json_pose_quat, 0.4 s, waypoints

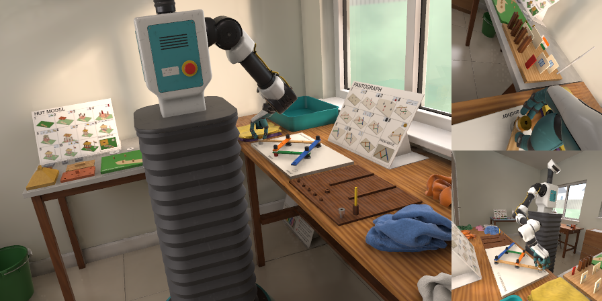R 426 -398 58, 0 -1 -100, 71 71 -1, 30, tips 15 24 124, 24 69 125, 6 69 126, -10 40 66, -21 39 60. Base. Camera -1266 114 634, 92 -18 -34, -24 -96 -12
{"arm": {"position": [0.426, -0.398, 0.058], "rotation": [0.001, 0.381, 0.924, -0.005], "gripper": 0.030, "thumb": [0.015, 0.024, 0.124], "index": [0.024, 0.069, 0.125], "middle": [0.006, 0.069, 0.126], "ring": [-0.010, 0.040, 0.066], "little": [-0.021, 0.039, 0.060]}, "base": [0.000, 0.000, 0.000]}

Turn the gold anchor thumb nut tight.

{"arm": {"position": [0.427, -0.397, 0.059], "rotation": [-0.002, 0.206, 0.979, -0.001], "gripper": 0.016, "thumb": [0.015, 0.032, 0.124], "index": [0.024, 0.064, 0.125], "middle": [0.006, 0.060, 0.126], "ring": [-0.010, 0.040, 0.065]}}
